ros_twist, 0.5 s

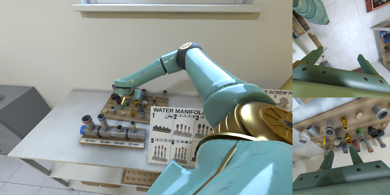R 529 -398 183, 27 -50 -82, 87 50 -2, 48. L 212 580 529, 0 0 -100, 0 100 0, 110. Base. Head -46 40. Camera 106 -61 644, 53 -55 -64, -72 -70 0

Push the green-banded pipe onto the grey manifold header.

right_twist: {linear: {x: -0.021, y: -0.236, z: -0.044}, angular: {x: 0.09, y: 0.05, z: 0.08}}
right_gripper: {position: 0.048}
left_twist: {linear: {x: 0.000, y: 0.000, z: 0.000}, angular: {x: 0.00, y: 0.00, z: 0.00}}
left_gripper: {position: 0.110}
cmd_vel: {linear: {x: 0.000, y: 0.000}, angular: {z: 0.000}}
head: {pan: 0.00, tilt: 0.00}
